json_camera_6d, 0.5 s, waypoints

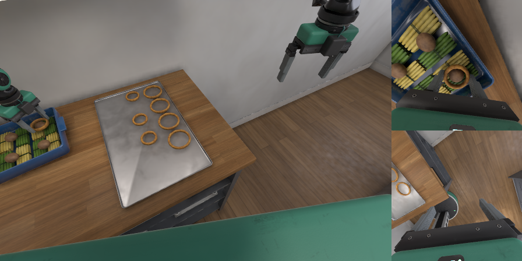R 287 -150 471, 0 60 80, 99 -11 8, 110. L -621 -29 693, 0 60 80, 27 -77 58, 61. Base. Camera 581, 0 -60 -80
{"right": {"position": [0.287, -0.150, 0.471], "rotation": [-0.138, -0.789, 0.599, 0.990, -0.110, 0.085], "gripper": 0.110}, "left": {"position": [-0.621, -0.029, 0.693], "rotation": [-0.962, -0.218, 0.165, 0.273, -0.767, 0.581], "gripper": 0.061}, "base": [0.000, 0.000, 0.000]}

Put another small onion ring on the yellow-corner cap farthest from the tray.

{"right": {"position": [0.287, -0.150, 0.471], "rotation": [-0.138, -0.789, 0.598, 0.990, -0.109, 0.085], "gripper": 0.110}, "left": {"position": [-0.621, -0.024, 0.698], "rotation": [-0.962, -0.219, 0.164, 0.274, -0.771, 0.575], "gripper": 0.070}, "base": [0.000, 0.000, 0.000]}
